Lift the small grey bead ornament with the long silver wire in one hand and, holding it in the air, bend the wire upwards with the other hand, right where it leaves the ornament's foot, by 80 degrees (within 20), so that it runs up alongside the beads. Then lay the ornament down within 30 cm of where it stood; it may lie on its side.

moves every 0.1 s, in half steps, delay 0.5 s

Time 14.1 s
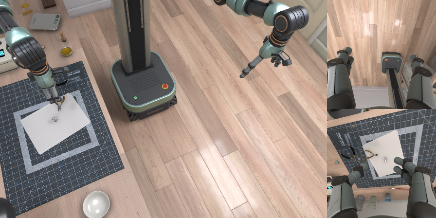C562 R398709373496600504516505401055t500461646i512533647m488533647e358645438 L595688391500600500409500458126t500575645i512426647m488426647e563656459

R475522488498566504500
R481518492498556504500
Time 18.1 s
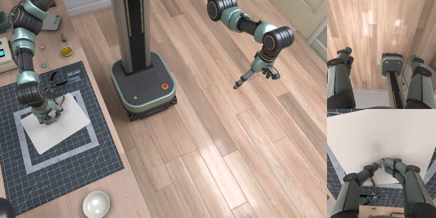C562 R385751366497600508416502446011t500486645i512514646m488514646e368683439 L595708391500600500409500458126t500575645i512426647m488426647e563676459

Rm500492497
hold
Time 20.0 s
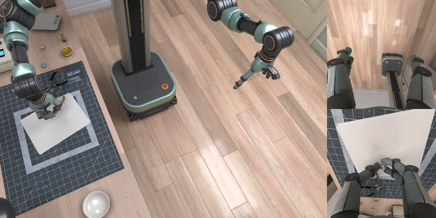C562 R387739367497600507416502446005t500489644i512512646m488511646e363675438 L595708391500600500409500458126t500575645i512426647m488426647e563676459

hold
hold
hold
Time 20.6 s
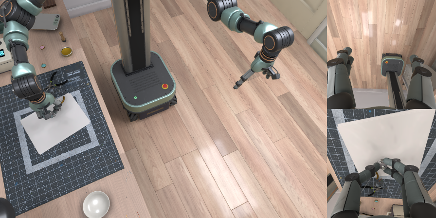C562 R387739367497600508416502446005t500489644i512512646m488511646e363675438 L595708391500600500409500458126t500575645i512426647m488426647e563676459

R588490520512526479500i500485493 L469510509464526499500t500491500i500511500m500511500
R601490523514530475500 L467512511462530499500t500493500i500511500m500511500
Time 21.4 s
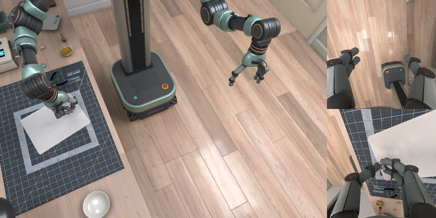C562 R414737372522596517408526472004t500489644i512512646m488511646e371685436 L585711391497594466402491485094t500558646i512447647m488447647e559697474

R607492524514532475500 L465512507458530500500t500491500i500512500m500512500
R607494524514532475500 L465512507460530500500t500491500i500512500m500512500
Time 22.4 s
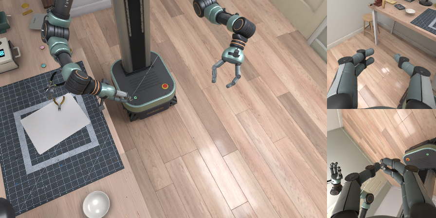C562 R471734384572568512433565535004t500489644i512512646m488511646e393708447 L565718393464549421410505544038t500534646i512479647m488479647e557715510

R588496522512528477500 L464508501464526497500t500496499i500502500m500502500
R576496521512524481500 L453504494470522497500t500488496i500506498m500506498
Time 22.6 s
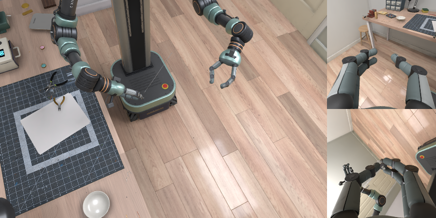C562 R483733386580560506445569546004t500489644i512512646m488511646e400713453 L561719393455536418416512552026t500527646i512484647m488484647e556716512

R566494516509520485500 L444498485478516498500t500499500i500501500m500501500
R549496514507516487500 L448494483490508499500t500494498i500505498m500505498
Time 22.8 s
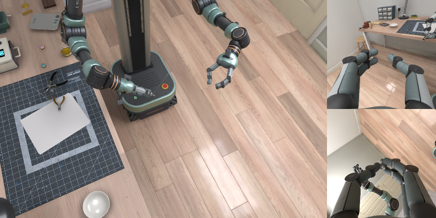C562 R495732388586552499458571557004t500489644i512512646m488511646e411717460 L557721394445524420422521559018t500519646i512485646m488485646e555716512

R537498511505512489500 L460492484496504500500t500504502i500496501m500496501
R519498506 L477494492
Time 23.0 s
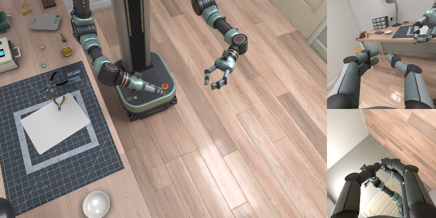C562 R508732391590542490474571565004t500489644i512512646m488511646e421719468 L552722394436510424430532564015t500518645i512486646m488486646e554716509

hold
hold
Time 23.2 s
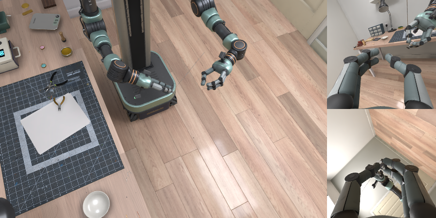C562 R514731392591538485482570569004t500489644i512512646m488511646e429720474 L548722393432505427433537565006t500512643i512489645m488489645e551716506

Li500499501m500499501
hold
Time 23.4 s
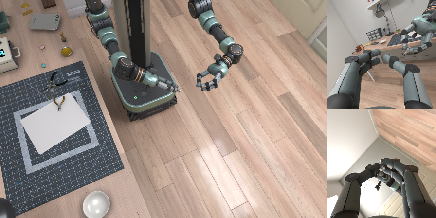C562 R519731393592535481489569572004t500489644i512512646m488511646e434719478 L543721390430503428435539565005t500512644i512490645m488490645e548716504

hold
hold
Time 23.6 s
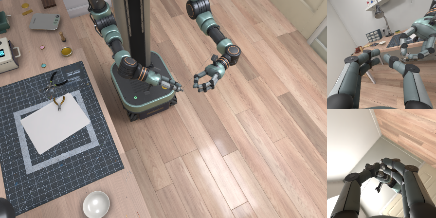C562 R521731394592533480491569572004t500489644i512512646m488511646e435719478 L541721390430502429435539565011t500515645i512487646m488487646e548716503

L498496502
R498500500
hold
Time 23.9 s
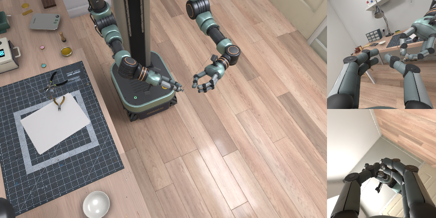C562 R521731394592534480491569572004t500489644i512512646m488511646e435719478 L541721390430502429435539565013t500516645i512485647m488485647e548716503

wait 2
L488496503500500496500
L480494506499500494500
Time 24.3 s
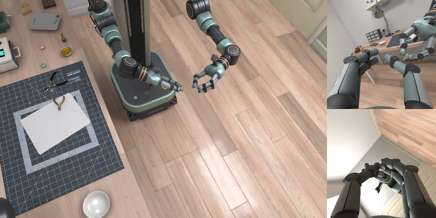C562 R520731394592534480491569572004t500489644i512512646m488511646e435719478 L541721390430502429435539565013t500516645i512485647m488485647e548716503

L479492508
L479490508
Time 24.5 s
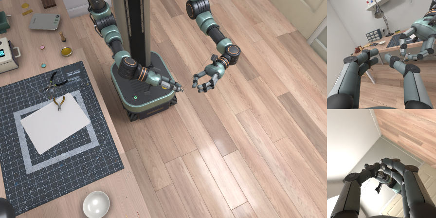C562 R520731394592534480491569572004t500489644i512512646m488511646e435719478 L541721390430502429435539565013t500516645i512485647m488485647e548716503

L477488508498498496500
L475486508497498492500
L471488509499498490500
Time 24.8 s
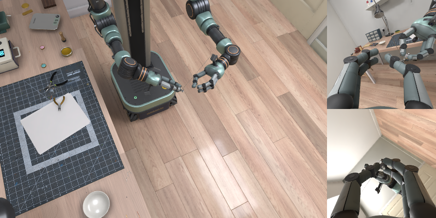C562 R520731394592534480491569572004t500489644i512512646m488511646e435719478 L540721390430503429436540565013t500516645i512485647m488485647e546716504

L470490507499498490500
L472494507497498492500
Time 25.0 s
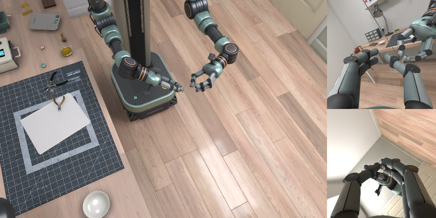C562 R520731394592534480491569572004t500489644i512512646m488511646e435719478 L537720391430504429436541565013t500516645i512485647m488485647e544717505

L472498507497500492500t500500501
R500498502 L474500506499500492500
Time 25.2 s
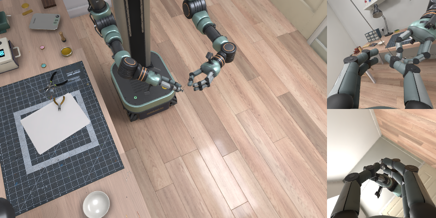C562 R520731394592534480491569572004t500490644i512512646m488511646e435719478 L535719391431505428436543564013t500516645i512485647m488485647e541717506

L476502506499498492500
L476504504497498492500
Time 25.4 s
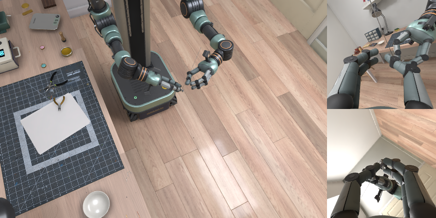C562 R520731394592533480491569572004t500490644i512512646m488511646e435719478 L532718392432507428438545564013t500516645i512485647m488485647e538718507

Rt500516493i500484493m500486493 L478504504497498494500t500501500
L482506504499498494500
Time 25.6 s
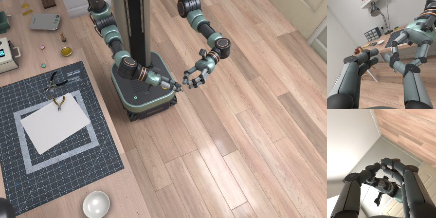C562 R520731394592533480491569572004t500490644i512512646m488511646e435719478 L529717393432509427439548563013t500515645i512485647m488485647e535718508

L484506501499498494500t500502500
L488506501500500496500
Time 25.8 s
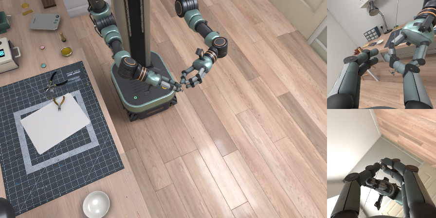C562 R520731394592533480491569572004t500490644i512512646m488511646e435719478 L526718393433511427440550562013t500515646i512485647m488485647e532718508

L490504503500500496500
L494502503
